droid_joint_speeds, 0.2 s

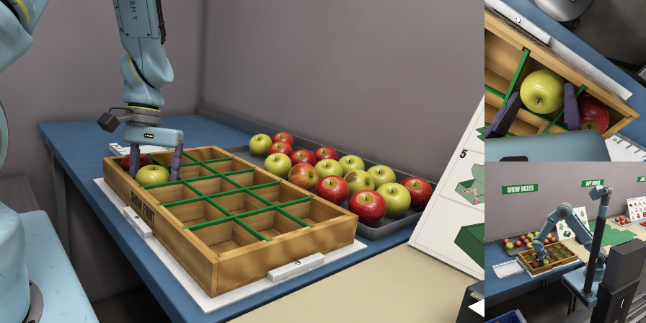R joints -42 37 2 117 -15 47 -11, 349 277 56, -19 -18 -97, -70 71 0, 68. Torso joints 485. Base. Camera 106 -357 299, 58 75 -30, 80 -59 8

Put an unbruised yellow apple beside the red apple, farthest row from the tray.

[0.00, 0.00, 0.00, 0.00, 0.00, 0.00, 0.00, 0.00, 0.000, 0.000, 0.000, 0.00]
